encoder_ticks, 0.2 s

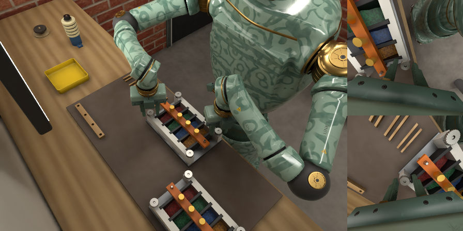R joints 83 31 -74 109 -147 125 154, 465 -113 885, 0 0 -100, -83 55 0, 37. L joints 78 30 -75 134 126 -133 -153, 338 95 885, -1 0 -100, -86 51 0, 37. Torso joints 252. Base. Camera 737 325 1597, -37 -43 -82, -76 65 1
2992,2401,1201,3284,376,3471,3799,37,2935,2395,1190,3570,3481,534,312,37,252,0,0,2048

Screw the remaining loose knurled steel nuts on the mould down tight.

3002,2403,1204,3288,381,3479,3797,37,2953,2394,1191,3573,3499,537,319,37,252,0,0,2048
